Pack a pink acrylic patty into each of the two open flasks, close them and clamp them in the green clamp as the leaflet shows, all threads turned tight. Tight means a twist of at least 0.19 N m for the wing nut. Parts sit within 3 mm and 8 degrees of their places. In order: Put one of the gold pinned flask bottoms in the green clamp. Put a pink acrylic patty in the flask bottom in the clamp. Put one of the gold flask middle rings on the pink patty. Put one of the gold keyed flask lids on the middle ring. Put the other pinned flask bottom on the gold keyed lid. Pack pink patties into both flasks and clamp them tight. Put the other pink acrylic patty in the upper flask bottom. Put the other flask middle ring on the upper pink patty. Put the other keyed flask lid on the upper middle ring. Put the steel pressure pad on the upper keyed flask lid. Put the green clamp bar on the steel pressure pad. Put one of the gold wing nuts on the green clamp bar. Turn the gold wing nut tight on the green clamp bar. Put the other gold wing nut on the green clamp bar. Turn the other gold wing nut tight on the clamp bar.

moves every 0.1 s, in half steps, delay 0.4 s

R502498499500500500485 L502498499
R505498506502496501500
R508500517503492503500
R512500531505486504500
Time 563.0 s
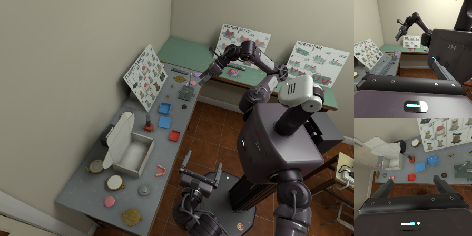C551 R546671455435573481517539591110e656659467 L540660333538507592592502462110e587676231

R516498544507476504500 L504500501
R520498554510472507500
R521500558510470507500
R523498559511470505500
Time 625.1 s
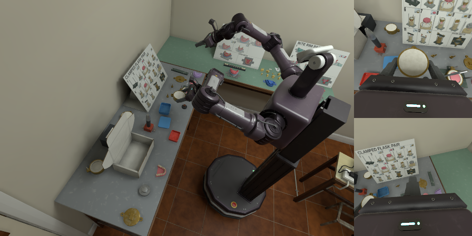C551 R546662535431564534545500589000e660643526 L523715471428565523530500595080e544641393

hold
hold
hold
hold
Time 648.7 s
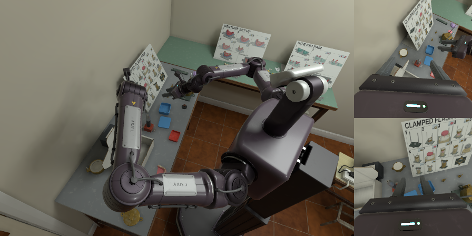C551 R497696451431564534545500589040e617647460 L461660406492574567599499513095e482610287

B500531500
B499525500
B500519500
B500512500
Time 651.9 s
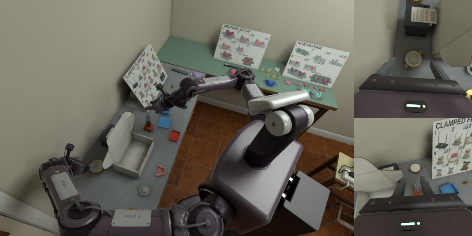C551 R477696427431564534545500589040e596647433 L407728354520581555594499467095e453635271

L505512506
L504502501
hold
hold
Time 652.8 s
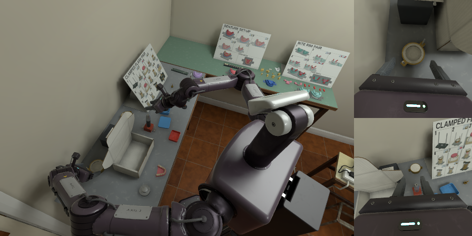C551 R477696427431564534545500589040e596647433 L408743353522582553593500463095e454646278

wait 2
L506512508500502500500
L512528518
L516540530
L516546532
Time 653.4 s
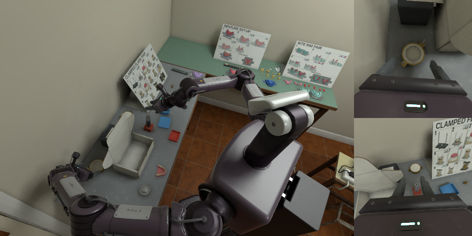C551 R477696427431564534545500589040e596647433 L408743353522582553593500463095e454646277

L513538527
L510526517
L506512508
hold
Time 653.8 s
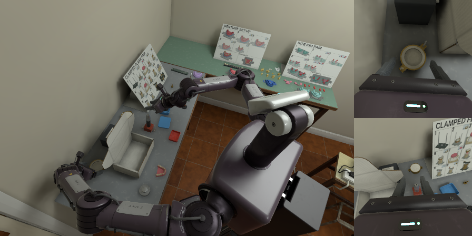C551 R477696427431564534545500589040e596647433 L411751359523582553593499462095e456653284

hold
L503496497499500502460
L505496497499500502460
L505498497500500500460
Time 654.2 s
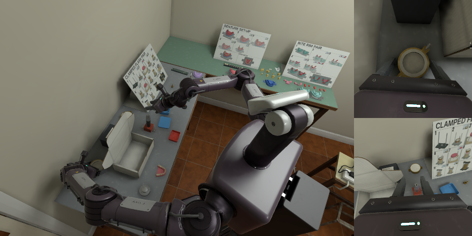C551 R477696427431564534545500589040e596647433 L412755362522582553593499462095e457656288

L502498499
L502496499500500500460
L504496499500500500460
L504496499500500500490
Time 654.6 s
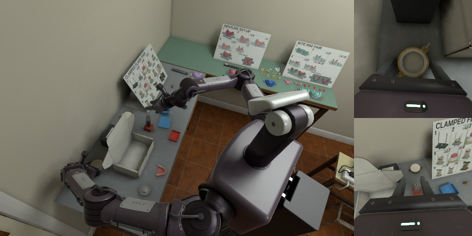C551 R477696427431564534545500589040e596647433 L412755362522582553593500462095e457656287

L504496499500500500490
L504496499500500500490
hold
hold
hold
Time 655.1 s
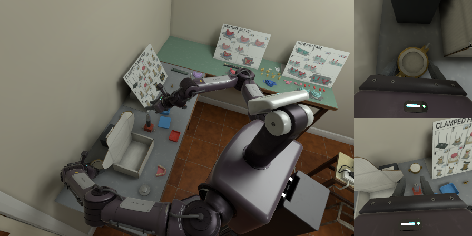C551 R477696427431564534545500589040e596647433 L412755362522582553593500462079e457656287

hold
L502480499
L502458499500498500500
L501428498502490501500
L501408498502480501500
L499396498500472500500
L499396498500466500500
L498398501500466500500
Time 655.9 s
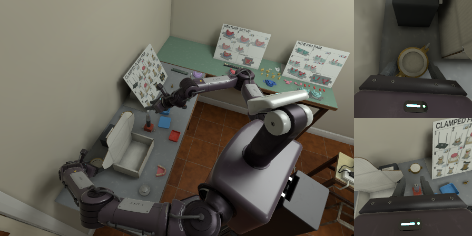C551 R477696427431564534545500589040e596647433 L412747362520582554594500466079e455649282

L498400501501466498500
L498398501501464498500
L498398499500464500500
L498398499502466501500
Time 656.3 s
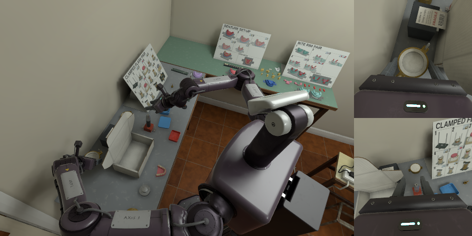C551 R477696427431564534545500589040e596647433 L411725362506582557599500489079e454636268

L498398499502466501500
L499398498500466500500
L499400498500466500500
L503404497500464500500
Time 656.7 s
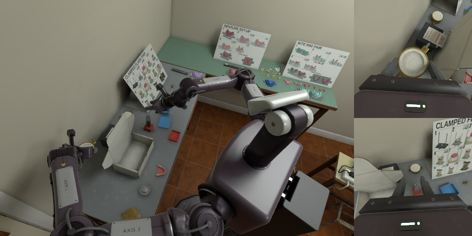C551 R477696427431564534545500589040e596647433 L409703362490582557599500517079e455628259

L510412495500464500500
L520422487500466500500
L531434480500466500500
L545450473500464500500
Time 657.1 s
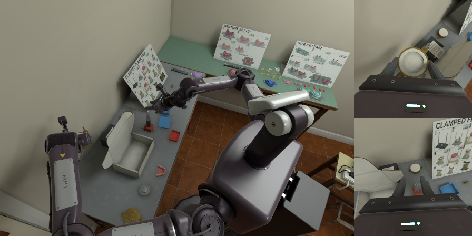C551 R477696427431564534545500589040e596647433 L409682361475582552590500543079e457622256

L555464468500464500500e509476496
L567478461500466500500e510478493
L577490456500466500500e510478493
L577506456498464499500e512466501
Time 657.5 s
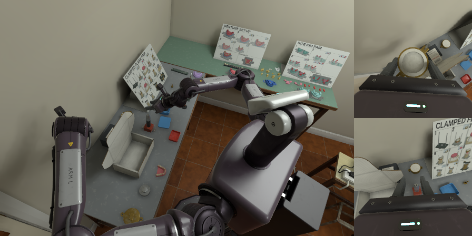C551 R477696427431564534545500589040e596647433 L415668357462582543575500566079e459616255

L572520458498464499500e515456513
L562532464498466499500e514454523
L554546465498464499500e513454535
L544560471501464498500e513456549
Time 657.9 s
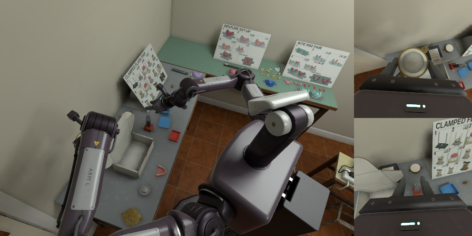C551 R477696427431564534545500589040e596647433 L430666347452582532555500584079e462610252

L536570475501464498500e510462565
L526580481500464500500e498484580
L520590483500464500500e489506588
L517594486500464500500e493508596
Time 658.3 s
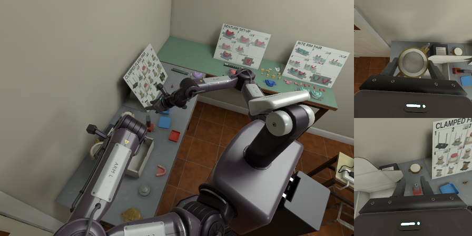C551 R477696427431564534545500589040e596647433 L440674341446582519533500594079e465603256

L517592486500466500500e495518596
L519592485500466500500e490538591
L519590485500464500500e488554584
L517582486500468500500e492558571
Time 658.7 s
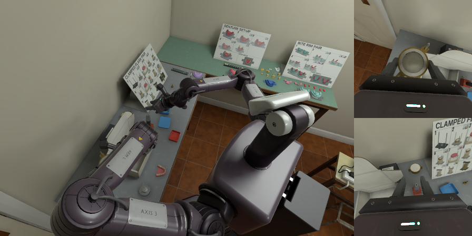C551 R477696427431564534545500589040e596647433 L445693337443582504506500600079e465599272

L516572488500474500500e495554555
L511552491502480501500e497542539
L509530492502486501500
L506512495500494500500
